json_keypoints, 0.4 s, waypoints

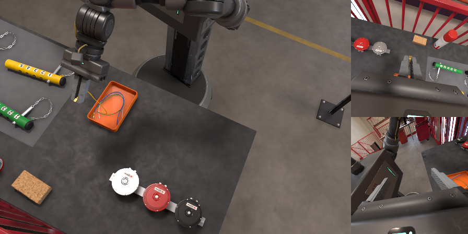R 353 -79 342, -31 88 -37, 95 26 -17, 110. L 666 124 301, 65 14 -74, 21 -98 0, 7. Base. Camera 841 525 1017, -38 -20 -90, -60 79 8
{"right": {"points": [389.5, -184.1, 385.7, 291.0, -95.5, 353.0, 414.6, -61.7, 330.8]}, "left": {"points": [587.6, 106.9, 389.8, 668.8, 110.4, 300.5, 663.1, 136.8, 300.5]}, "base": [0.0, 0.0, 0.000]}

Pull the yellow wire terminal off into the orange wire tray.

{"left": {"points": [530.2, 59.2, 259.3, 607.1, 76.7, 168.3, 600.3, 95.5, 168.4]}}
